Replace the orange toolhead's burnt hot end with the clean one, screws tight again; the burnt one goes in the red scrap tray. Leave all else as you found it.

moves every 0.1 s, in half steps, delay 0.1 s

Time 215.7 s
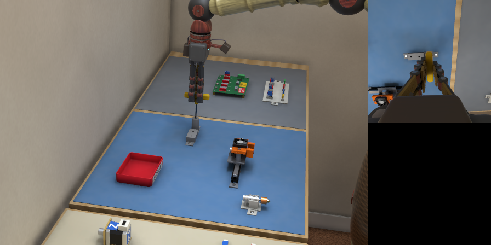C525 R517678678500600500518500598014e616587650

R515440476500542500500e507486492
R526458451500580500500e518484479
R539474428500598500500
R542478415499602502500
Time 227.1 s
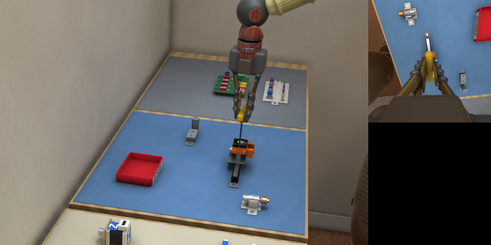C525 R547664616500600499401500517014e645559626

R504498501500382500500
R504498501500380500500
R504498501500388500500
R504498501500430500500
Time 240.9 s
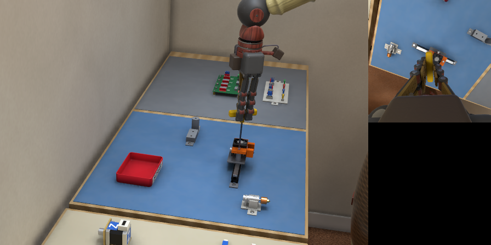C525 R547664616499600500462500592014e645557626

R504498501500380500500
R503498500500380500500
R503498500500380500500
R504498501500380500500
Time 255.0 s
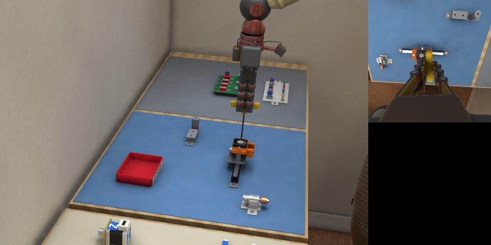C525 R549664631499600499497501600014e647553630

R504498501500386500500
R504498501502384501500
R504498501502384501500
R504498501500384500500
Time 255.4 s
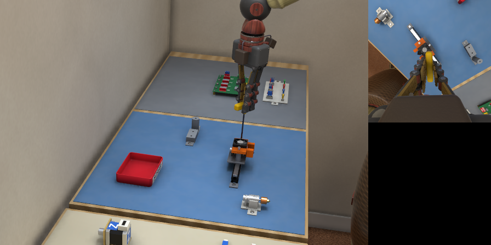C525 R549664631499600499422500563014e647553631

R503498500500384500500
R503498500502384501500
R504498501502386501500
R504498501502386501500
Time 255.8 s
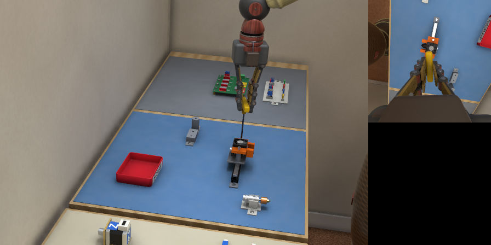C525 R550664631500600498402500483014e646553631

R504498501502392501500
R502498501500432500500
R502498501500474500500
hold
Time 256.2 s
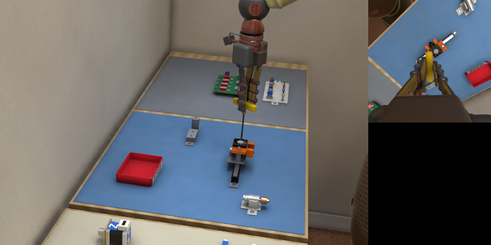C525 R550664631501600498430500429014e646553631

hold
R503492500
R503488500500510500500
R502486501500550500500
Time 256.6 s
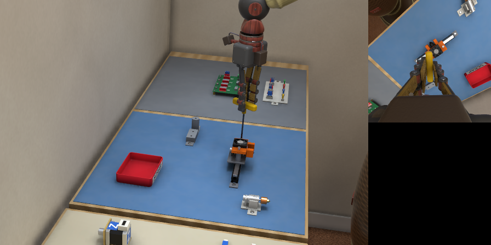C525 R550664631501600499430500428014e646553631

R502490501499594502500
R502494501497616500500
R504496501498618499500
R503496503498618499500
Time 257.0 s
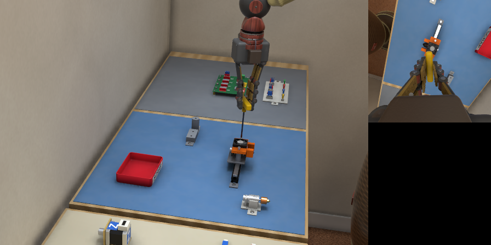C525 R549663631500600498401500489014e647552631

R502496501500620500500
R503496500500620500500
R503496500498618499500
R503496503498618499500
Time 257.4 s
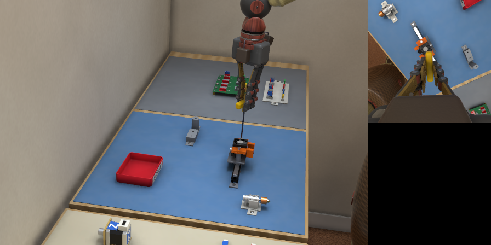C525 R549663631499600499428500570014e647552631

R503498503498620499500
R503498503498620499500
R503496500500620500500
R502496501500620500500
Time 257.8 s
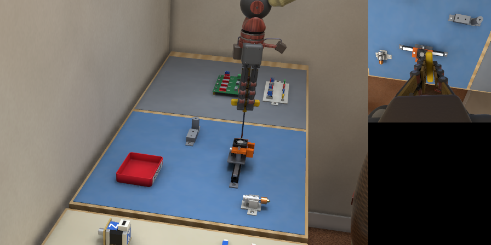C525 R549663631499600499509501600014e647552631

R504496501498620499500
R503498503498620499500
R503498503500618500500
R503496500500618500500
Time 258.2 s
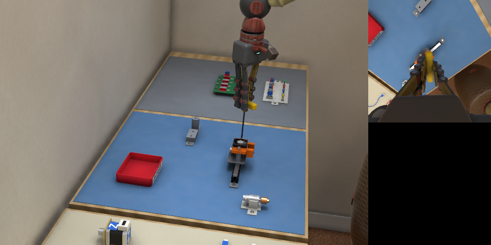C525 R549663631500600500583500556014e647552630

R503496500500620500500
R504496501497620500500
R504498501497620500500
R504496501500620500500
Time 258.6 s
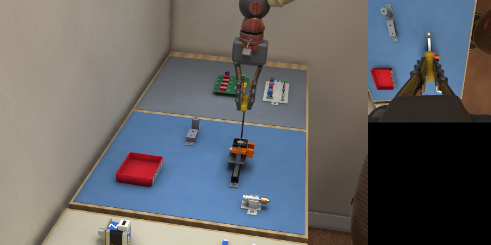C525 R550663631500600500596500471014e646552630

R503496500500620500500
R503496500500620500500
R503496500498610499500
R502496501500570500500
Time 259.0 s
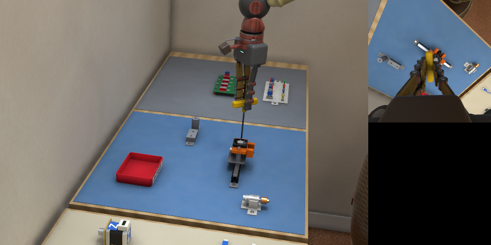C525 R550663631501600500538499408014e646552630

R502496501500526500500
hold
hold
R504500501
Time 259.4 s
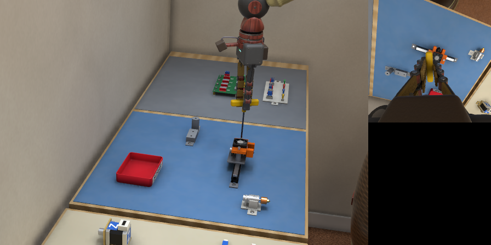C525 R550663631501600499518499402014e646552630

R503502503
R503504503
R502504501500492500500
R503502500500452500500
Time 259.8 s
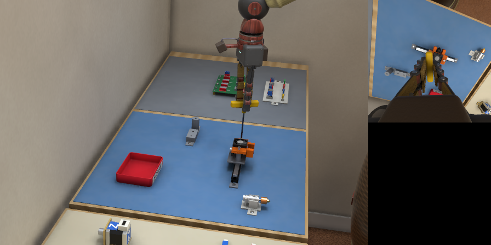C525 R550664631501600499519499402014e645552631

R503498500502408501500
R504498501500386503500
R503498503499380502500
R502498501500380500500
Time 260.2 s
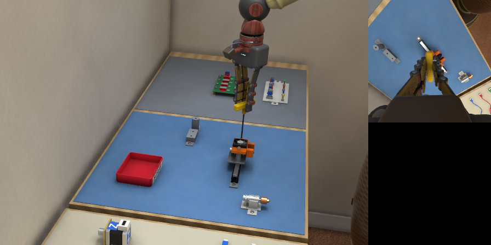C525 R550664631500600500576500435014e646552630

R502498501500380500500
R503498500500380500500
R503498500500382500500
R503498500500382500500
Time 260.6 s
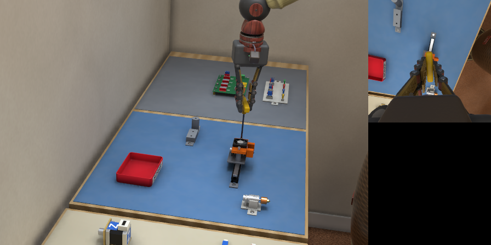C525 R549664631500600501598500518014e646552630

R503498500500380500500
R504498501500380500500
R504498501500380500500
R503498500500380500500
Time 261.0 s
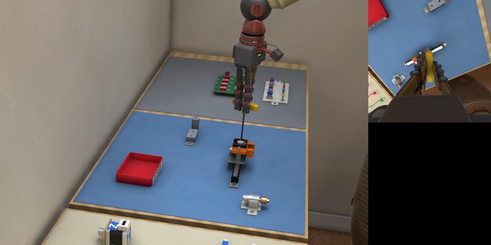C525 R549664631499600500548500588014e646552630

R503498500500380500500
R503498500500380500500
R503498500500380500500
R503498500500382500500
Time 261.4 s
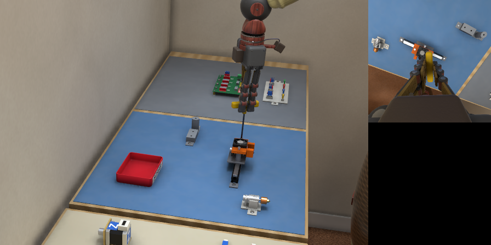C525 R549664631499600499462501592014e647552631

R504498501500382500500
R504498501500380500500
R504498501502380501500
R504498501502380501500
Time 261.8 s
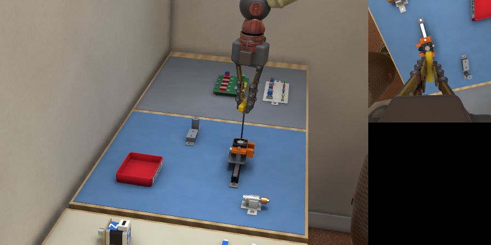C525 R550664631500600498404500529014e646552631

R504498501500380500500
R503498503500380500500
R503498500500388500500
R503498500502430501500
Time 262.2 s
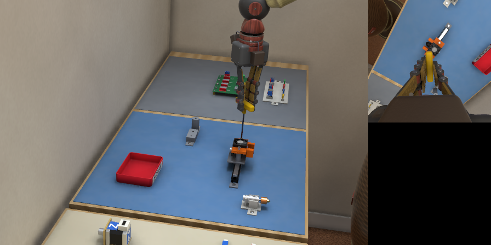C525 R550664631501600498417500444014e646552631

R503498500502474501500
hold
hold
R503492503
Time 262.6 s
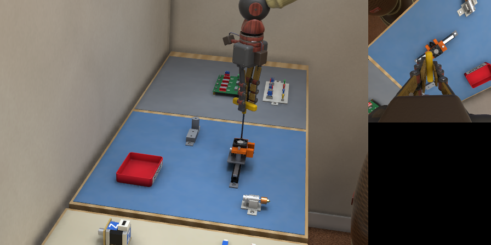C525 R550664631501600499431500428014e646552631

R503488503500510500500
R502486501500550500500
R503490500500594500500
R503494500500614500500
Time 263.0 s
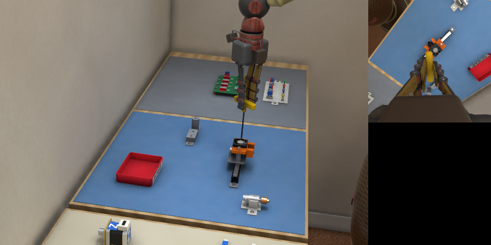C525 R550663631501600499415500448014e646552631

R502496501498618499500
R502498501497620500500
R502498501500620500500
R504496501500618500500
